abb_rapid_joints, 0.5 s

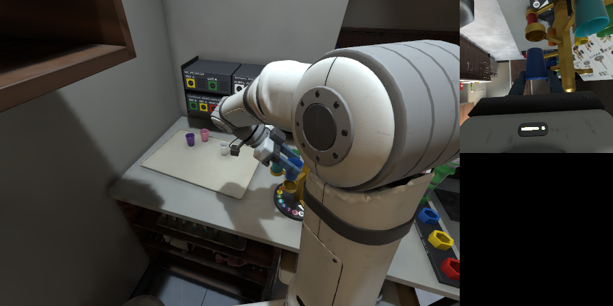R joints -13 6 117 -44 93 134, 401 -79 245, -26 -78 -57, 95 -31 0, 43. Torso joints 379. Base. Head -6 39. Camera 9 140 621, 77 -8 -63, -11 -99 0
MoveAbsJ [-13.4,5.9,117.1,-44.3,92.9,134.4], vmax, fine, tool0;
g_MoveTo 42.7;
Set_torso [378.9];
Set_base [0.0,0.0,0.0];
Set_head [-6.2,39.2];

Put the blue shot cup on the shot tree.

MoveAbsJ [-12.3,6.7,117.5,-44.5,91.6,135.0], vmax, fine, tool0;
g_MoveTo 37.8;
Set_base [-0.1,0.0,0.0];
